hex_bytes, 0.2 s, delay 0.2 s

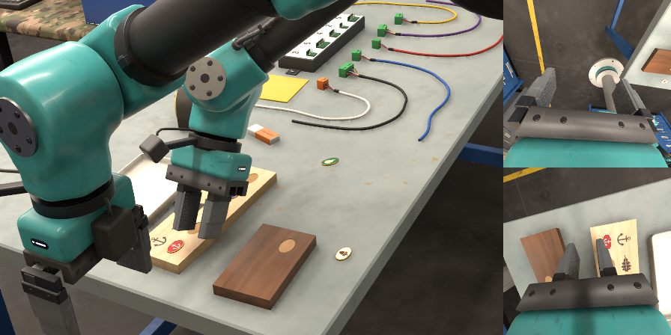R -123 576 820, -28 86 -42, -83 -1 55, 30. L -182 448 547, 0 100 0, 50 0 87, 94. Camera 1452, -5 52 86, 100 9 0

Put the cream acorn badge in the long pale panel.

6D05A975C7EE819838AD5800800800800800800000
